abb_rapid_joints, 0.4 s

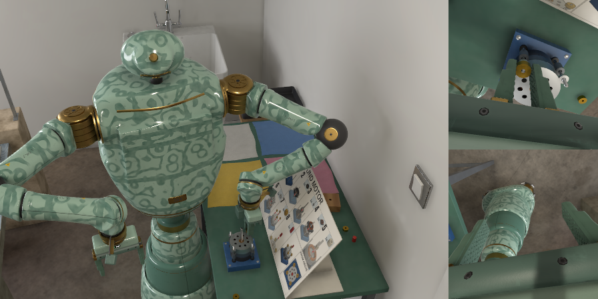R joints 98 53 -106 127 -122 93 -134, 354 -208 274, 0 1 -100, 1 -100 -1, 98. L joints 83 48 -137 136 61 -71 -149, 214 218 106, -1 -1 -100, 100 -4 -1, 19. Torso joints 451. Base. Camera 1215 -180 1335, -74 23 -63, 32 95 -2
T_ROB_R: MoveAbsJ [98.2,52.6,-106.5,126.6,-122.2,93.1,-134.5], vmax, fine, tool0;
T_ROB_R: g_MoveTo 97.5;
T_ROB_L: MoveAbsJ [83.1,47.8,-137.3,135.5,61.0,-70.5,-148.7], vmax, fine, tool0;
T_ROB_L: g_MoveTo 19.2;
Set_torso [451.4];
Set_base [0.0,0.0,0.0];

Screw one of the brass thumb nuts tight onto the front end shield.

T_ROB_R: MoveAbsJ [98.2,52.6,-106.5,126.7,-122.2,93.1,-134.4], vmax, fine, tool0;
T_ROB_L: MoveAbsJ [83.4,47.6,-137.7,135.6,60.9,-70.3,-150.7], vmax, fine, tool0;
T_ROB_L: g_MoveTo 16.2;
Set_base [-0.1,0.0,0.0];
